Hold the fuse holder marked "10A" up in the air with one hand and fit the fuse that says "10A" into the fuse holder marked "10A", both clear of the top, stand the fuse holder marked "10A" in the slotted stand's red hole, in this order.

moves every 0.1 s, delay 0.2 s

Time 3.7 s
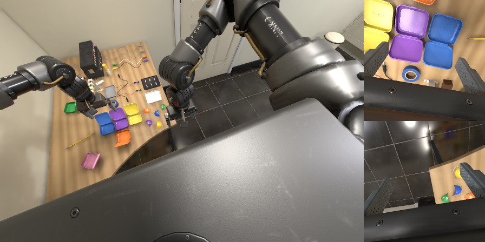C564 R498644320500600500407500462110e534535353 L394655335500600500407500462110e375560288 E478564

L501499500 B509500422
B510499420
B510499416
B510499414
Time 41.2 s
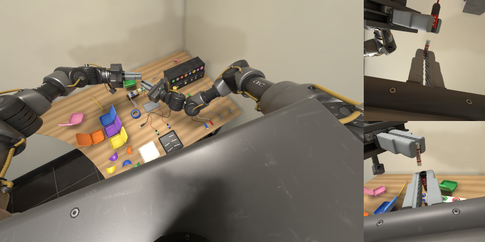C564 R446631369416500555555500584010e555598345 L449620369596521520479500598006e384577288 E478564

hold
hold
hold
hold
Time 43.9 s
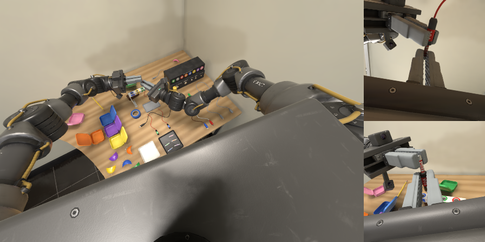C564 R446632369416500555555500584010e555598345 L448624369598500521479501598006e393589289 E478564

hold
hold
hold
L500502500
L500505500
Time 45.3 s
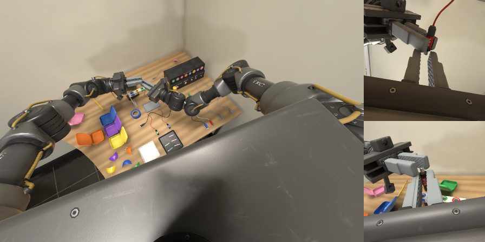C564 R446632369416500555555500584010e555598345 L448626369598500521479500598014e395590289 E478564

R496513503501506500500e486513491 L463467492
R493525505500513500500e475527481 L464469491
R492533508500517500500e467535472 L464468492
R492535509500519500500 L467471493
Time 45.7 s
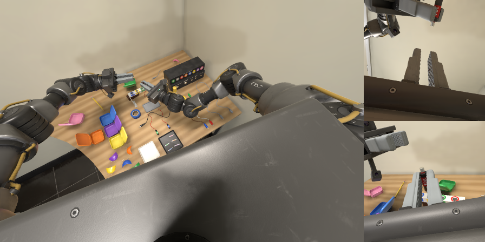C564 R445635370419500559559500581010e553599344 L438617366598500521479501598014e386585286 E478564

R492536509500519500500 L479480495
R494534507500518500500 L492492497
R497522504500512500500
R499510502
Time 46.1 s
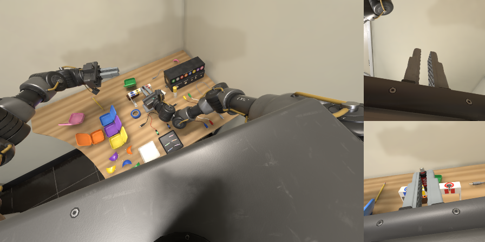C564 R442650374438499578578500562010e536616327 L427607364598500521479501598014e376578281 E478564

hold
hold
hold
hold
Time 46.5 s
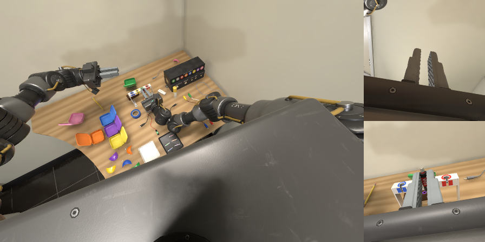C564 R441653375442500581581500558010e532618323 L427607364598500521479501598014e376579281 E478564

hold
R500499499
hold
hold
R500499500
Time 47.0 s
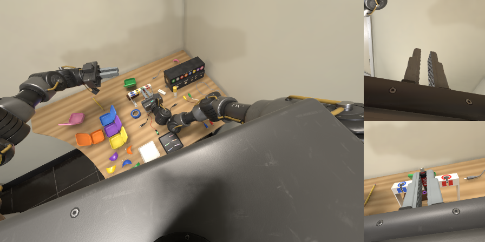C564 R441652375441500581581500559010e533618323 L427607364598500521479500598014e376579281 E478564

hold
hold
R513502514
R523504526499500500500
R518504527
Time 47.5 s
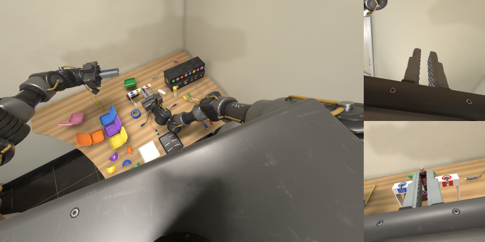C564 R443652376442500581581500558010e534618324 L427607364598500521479500598014e376579282 E478564

R504504518
R494502511
R492501510
R493500510
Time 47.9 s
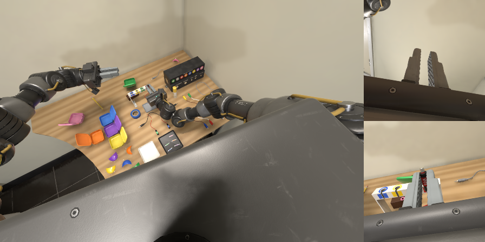C564 R446654384441500581581500559010e536617326 L427607364598500521479501598014e376579281 E478564

R494500510
R495500510
R495500509
R496501506
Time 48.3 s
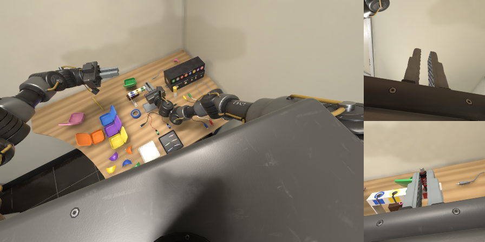C564 R444654388441500581581500559010e534616326 L427607364598500521479500598014e376579281 E478564

R498501503
R499501501
hold
hold
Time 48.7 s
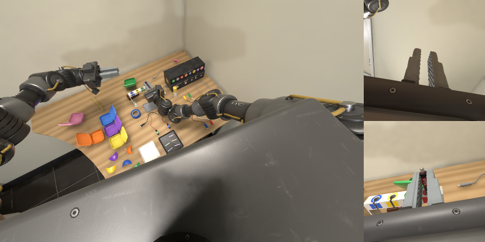C564 R443654390441500581581500559010e531616325 L427607364598500521479500598014e376579281 E478564

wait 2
R500501500
R501504500
R500506500
R500506499
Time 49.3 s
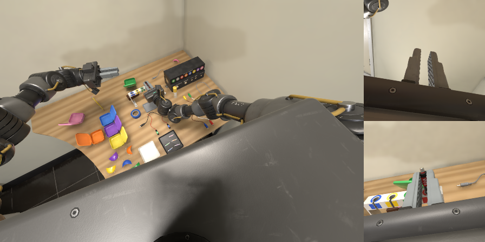C564 R442655390442500581581500558010e531616325 L427607364598500521479500598014e376579281 E478564

R500506499
R500506500
R500505500
hold
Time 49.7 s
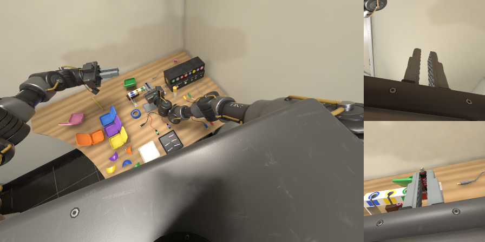C564 R443657390441500581581500559010e529618322 L427607364598500521479500598014e376579281 E478564

hold
hold
R500500500500500500516
hold
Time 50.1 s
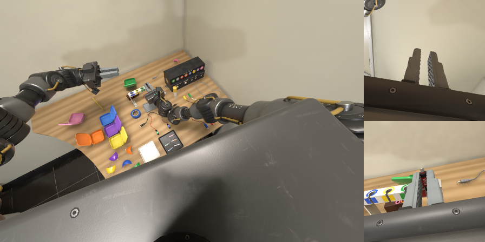C564 R442658390442500581581500558010e529618322 L427607364598500521479500598014e376579281 E478564

hold
hold
R500500500
hold
R505498493
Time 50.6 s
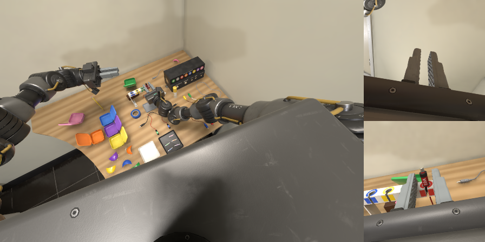C564 R442658390442500581581500558026e529618322 L427607364598500521479500598014e376579281 E478564

R514493481e522497513
R521486472
R523479471
R518481477
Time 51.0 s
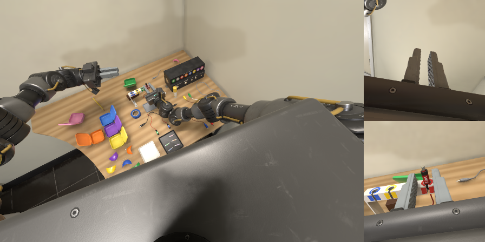C564 R445657387442500581581500558026e533618324 L427607364598500521479500598014e377579281 E478564

R510489489
L499500500
R499499500
hold
